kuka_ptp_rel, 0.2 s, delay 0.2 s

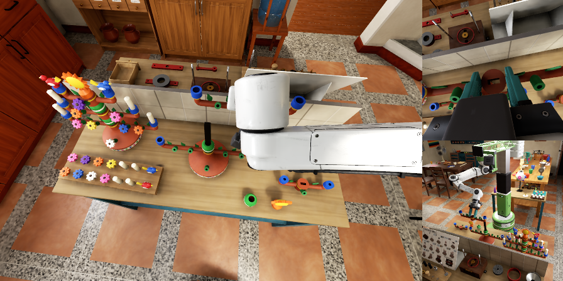R joints 26 85 -113 126 31 -79 101, 826 238 346, 63 14 -76, 21 -98 0, 43. Torso joints 600. Base. Head 20 63. Camera 502 217 721, 43 16 -89, 35 -94 0

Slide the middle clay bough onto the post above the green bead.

PTP_REL {A1 -5.13, A2 -1.89, A3 0.41, A4 -0.34, A5 0.17, A6 -3.81, A7 2.43}
GRIP(31.0)
